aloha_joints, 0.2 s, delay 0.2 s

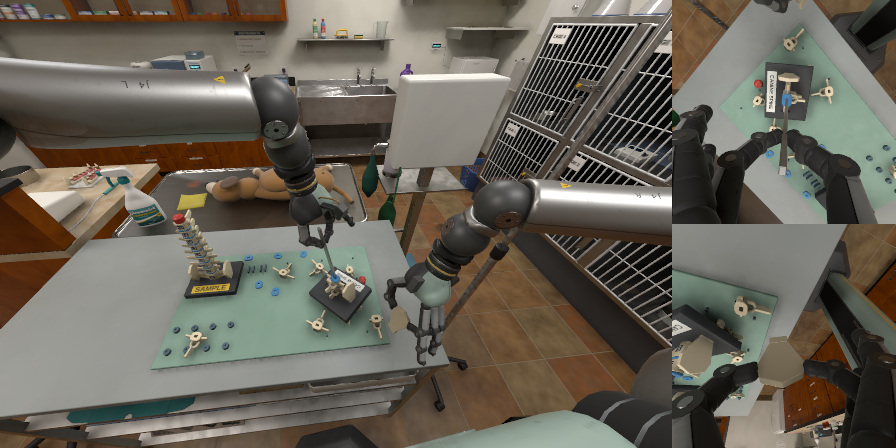R joints 118 69 -120 137 -62 22 -37, 337 -201 145, -17 40 -90, -95 -30 4, 40, tips 0 -33 130, 23 78 145, 0 25 131, -23 83 143. L joints 121 11 -107 94 -63 33 127, 505 -53 254, -4 -21 -98, -62 77 -14, 0, tips 0 10 144, 23 -81 144, 0 -7 146, -23 -83 143. Torso joints 782. Base. Camera 138 -17 635, 73 -13 -67, -18 -98 0
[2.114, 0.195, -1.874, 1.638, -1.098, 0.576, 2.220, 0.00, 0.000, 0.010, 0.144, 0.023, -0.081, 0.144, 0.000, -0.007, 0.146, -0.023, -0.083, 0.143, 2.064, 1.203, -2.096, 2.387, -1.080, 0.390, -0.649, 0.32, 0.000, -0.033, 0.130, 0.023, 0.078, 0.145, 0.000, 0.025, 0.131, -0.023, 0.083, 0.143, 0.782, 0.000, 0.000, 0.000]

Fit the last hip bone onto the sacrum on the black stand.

[2.145, 0.144, -1.892, 1.621, -1.100, 0.596, 2.242, 0.00, 0.000, -0.017, 0.127, 0.023, -0.077, 0.145, 0.000, 0.032, 0.117, -0.023, -0.080, 0.144, 2.063, 1.205, -2.097, 2.388, -1.079, 0.387, -0.650, 0.20, 0.000, -0.028, 0.128, 0.023, 0.078, 0.145, 0.000, 0.015, 0.127, -0.023, 0.088, 0.139, 0.783, 0.000, 0.000, 0.000]
